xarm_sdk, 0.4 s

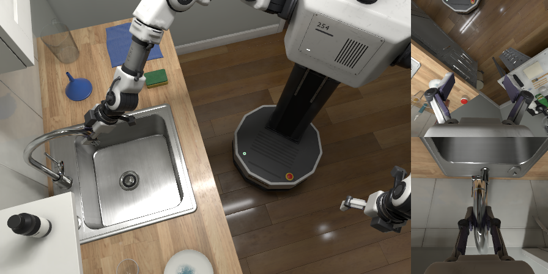R 721 -556 270, 51 -49 -71, 67 74 -3, 22. L 564 247 342, 0 0 -100, 0 100 0, 96. Camera 865 -49 1136, -34 -19 -92, -49 87 0
right.set_servo_cartesian([721.3, -555.7, 269.5, -177.5, 45.0, 139.8])
right.set_gripper_position(196)
left.set_servo_cartesian([564.0, 247.1, 342.1, 179.8, -0.1, -180.0])
left.set_gripper_position(850)

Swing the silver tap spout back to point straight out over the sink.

right.set_servo_cartesian([742.2, -530.4, 269.2, -179.9, 45.3, 135.4])
right.set_gripper_position(148)
left.set_servo_cartesian([564.3, 247.1, 342.0, 179.9, -0.1, -180.0])
